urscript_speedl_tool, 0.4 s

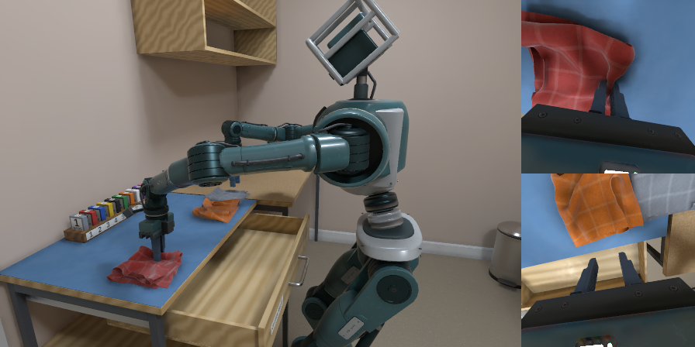R -108 369 1195, 2 100 1, 29 -1 96, 37. L -313 488 852, -3 100 -8, 28 9 96, 9. Base. Camera 1303, -1 27 96, 100 2 0

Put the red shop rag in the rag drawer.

speedl(in_tool([0.000, 0.000, 0.000, 0.00, 0.00, 0.00]), a=5) # right
rq_move(168) # right
speedl(in_tool([0.000, -0.001, -0.013, 0.00, 0.00, 0.00]), a=5) # left
rq_move(243) # left
set_base([0.000, 0.000, 0.000])
